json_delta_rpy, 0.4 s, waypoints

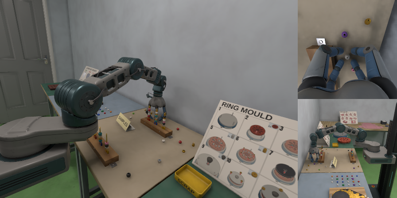R 718 64 18, 0 0 -100, 71 -70 0, 37, tips 0 -28 158, 28 0 158, 0 28 158, -28 0 158. Base. Camera 79 -560 442, 64 71 -31, 76 -65 7

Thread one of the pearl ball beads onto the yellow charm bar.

{"arm": {"position": {"x": 0.3, "y": -0.5, "z": -0.7}, "rotation": {"roll": 0.0, "pitch": -0.1, "yaw": 0.0}, "grip": 0.17, "thumb": {"thumb_x": 0.0, "thumb_y": 5.0, "thumb_z": 0.0}, "index": {"index_x": -5.0, "index_y": 0.0, "index_z": 0.0}, "middle": {"middle_x": 0.0, "middle_y": -5.2, "middle_z": 0.0}, "ring": {"ring_x": 6.1, "ring_y": 0.0, "ring_z": 0.0}}}
